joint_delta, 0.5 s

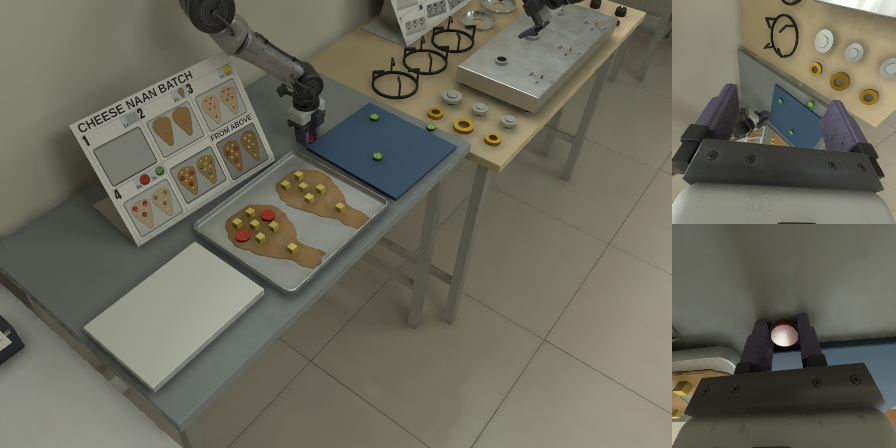R joints 6 52 -93 99 4 -47 61, 69 -297 14, 0 0 -100, -47 88 0, 30. L joints 11 64 -55 129 87 -84 -12, 156 247 292, -64 -31 -71, 64 30 -71, 94. Torso joints 687. Base. Camera 1310 -779 1065, -63 29 -72, 41 91 1

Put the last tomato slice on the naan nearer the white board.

R500536505574501462497497
